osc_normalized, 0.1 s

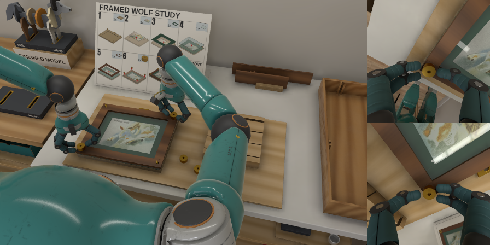R 588 -45 842, -1 -1 -100, 48 88 -2, 27, tips 0 -23 130, 12 21 130, -12 21 131. L 398 198 842, 0 1 -100, 51 -86 -1, 28, tips 0 23 129, 12 -21 131, -12 -22 131. Base. Camera -155 -275 1636, 66 18 -73, 24 -97 -2

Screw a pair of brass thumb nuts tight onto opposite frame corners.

[0.000, -0.003, -0.002, -0.001, 0.008, 0.325, 0.57, 0.000, 0.000, 0.000, 0.000, 0.000, 0.000, 0.000, 0.000, 0.000, 0.000, 0.002, 0.001, -0.001, 0.000, 0.332, 0.56, 0.000, 0.000, 0.000, 0.000, 0.000, 0.000, 0.000, 0.000, 0.000, 0.000, 0.000, 0.000]
